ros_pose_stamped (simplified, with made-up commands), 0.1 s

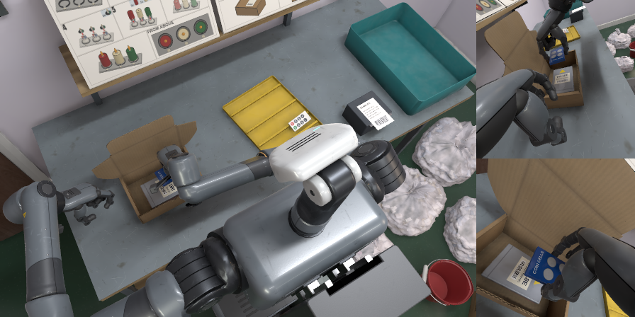R 449 140 127, -1 0 -100, 100 -2 -1, 33, tips 17 11 123, 26 77 125, 6 45 63, -14 43 56. L 420 371 150, -23 -11 -97, -40 92 -1, 16, tips 17 -23 107, 26 -69 109, 6 -44 74, -13 -40 67. Base. Camera -56 227 1189, 37 -24 -90, -50 -87 3
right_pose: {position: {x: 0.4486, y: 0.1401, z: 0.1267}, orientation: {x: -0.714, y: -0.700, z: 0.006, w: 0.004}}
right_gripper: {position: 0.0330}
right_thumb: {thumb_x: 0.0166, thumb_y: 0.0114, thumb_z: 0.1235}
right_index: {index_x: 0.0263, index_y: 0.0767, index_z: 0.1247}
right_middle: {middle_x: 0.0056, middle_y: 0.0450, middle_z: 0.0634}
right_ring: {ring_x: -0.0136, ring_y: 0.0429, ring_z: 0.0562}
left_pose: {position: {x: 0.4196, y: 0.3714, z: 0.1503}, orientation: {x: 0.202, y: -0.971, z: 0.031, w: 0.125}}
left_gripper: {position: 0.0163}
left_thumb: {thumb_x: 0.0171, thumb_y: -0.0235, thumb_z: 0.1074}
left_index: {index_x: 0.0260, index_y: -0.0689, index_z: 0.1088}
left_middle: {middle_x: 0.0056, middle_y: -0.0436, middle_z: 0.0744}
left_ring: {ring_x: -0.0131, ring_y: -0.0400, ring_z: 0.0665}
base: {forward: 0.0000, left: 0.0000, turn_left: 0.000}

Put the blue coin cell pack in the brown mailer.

right_pose: {position: {x: 0.4539, y: 0.1843, z: 0.1129}, orientation: {x: -0.728, y: -0.685, z: -0.006, w: -0.002}}
right_gripper: {position: 0.0176}
right_thumb: {thumb_x: 0.0183, thumb_y: 0.0224, thumb_z: 0.1227}
right_index: {index_x: 0.0253, index_y: 0.0663, index_z: 0.1233}
right_middle: {middle_x: 0.0056, middle_y: 0.0443, middle_z: 0.0640}
right_ring: {ring_x: -0.0135, ring_y: 0.0429, ring_z: 0.0561}
left_pose: {position: {x: 0.4196, y: 0.3713, z: 0.1503}, orientation: {x: 0.202, y: -0.971, z: 0.031, w: 0.125}}
left_index: {index_x: 0.0253, index_y: -0.0682, index_z: 0.1082}
left_middle: {middle_x: 0.0056, middle_y: -0.0431, middle_z: 0.0744}
left_ring: {ring_x: -0.0132, ring_y: -0.0399, ring_z: 0.0666}
